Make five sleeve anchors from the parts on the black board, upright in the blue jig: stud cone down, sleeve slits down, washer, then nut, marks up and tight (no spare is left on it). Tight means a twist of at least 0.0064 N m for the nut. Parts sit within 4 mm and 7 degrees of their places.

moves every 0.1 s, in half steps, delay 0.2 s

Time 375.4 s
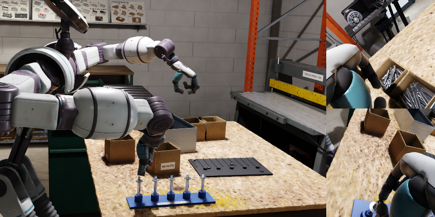C512 R486628584486599495507506600000t524543633i527570636m509556579e397559511 L532598789500600500400500500008t524462633i526421636m509446593e411557854

R497504500
R500504500
R500506500
hold
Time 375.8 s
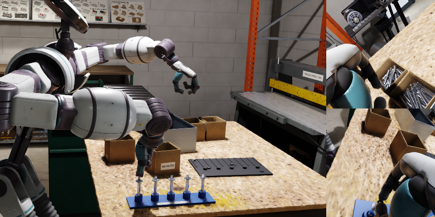C512 R485629584486599495507506600000t525543634i527570636m509556579e396559511 L532597789500600500400500500008t524462633i526421636m509446593e411557854

R500504500
R500504500
R500504500t500505498i500495498
R500500500
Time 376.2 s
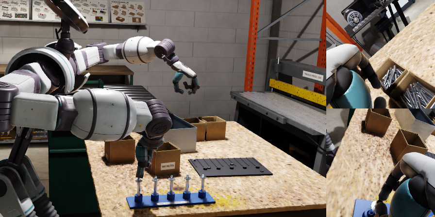C512 R485630584486599495507506600000t525543634i527570636m509556579e396559511 L532598789500600500400500500008t524462633i526421636m509446593e411557854

hold
hold
hold
hold
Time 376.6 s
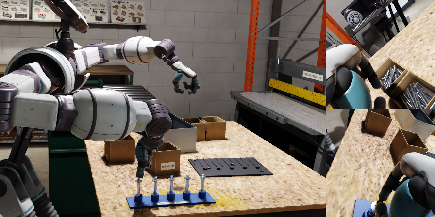C512 R485630584486599495507506600000t525543634i527570636m509556579e396559511 L532598789500600500400500500008t524462633i526421636m509446593e411557854

hold
R500500500500516500500
R500500497500532500500
R499500496500538500500
R500500497501540499500
R499502499501540499500
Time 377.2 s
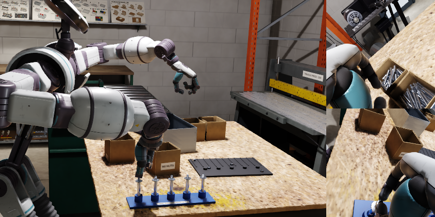C512 R485630583485599497522506597000t525543634i527570636m509556579e392553511 L532598789500600500400500500008t524462633i526421636m509446593e411557854

R500502497501540499500
R500502497501540499500
R500502497501536499500
R499500499500522500500
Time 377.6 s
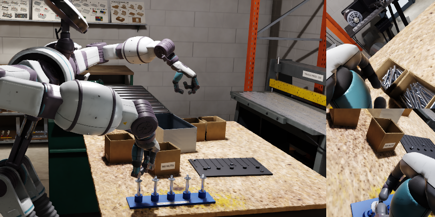C512 R485630583485599501546506589000t525543634i527570636m509556579e387546512 L532598789500600500400500500008t524462633i526421636m509446593e411557854

hold
hold
R500502500500500497500
hold
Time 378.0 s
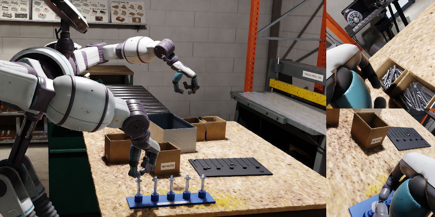C512 R485630583485599504560506580000t525543634i527570636m509556579e383540513 L532598790500600500400500500008t524462633i526421636m509446593e411557854

hold
hold
hold
R501496499
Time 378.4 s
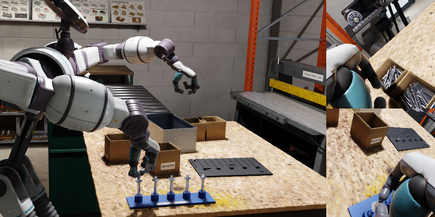C512 R485630583486599504560506580000t525543634i527570636m509556579e383540513 L532598789500600500400500500008t524462633i526421636m509446593e411557854

R501492499
R500490500
R499492501
hold
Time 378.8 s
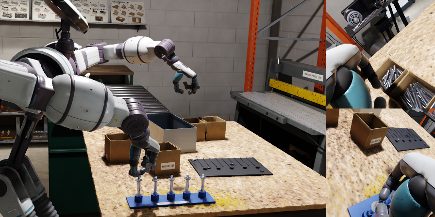C512 R485629583486599504560506580000t525543634i527570636m509556579e382539513 L532598789500600500400500500008t524462633i526421636m509446593e411557854

R500498500
hold
hold
R500504500
R500506500
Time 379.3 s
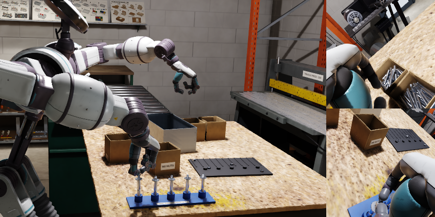C512 R485628583486599504560506580000t525543634i527570636m509556579e382539513 L532598789500600500400500500008t524462633i526421636m509446593e411557854

R500508500
R500508500
hold
hold
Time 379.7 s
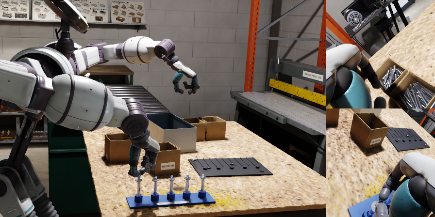C512 R485630583486599504560506580000t525543634i527570636m509556579e383540513 L532598789500600500400500500008t524462633i526421636m509446593e411557854

hold
Rt500503499i500498499
Rt500500499i500499500
Rt500499500i500501500
hold
Rt500498500i500502500
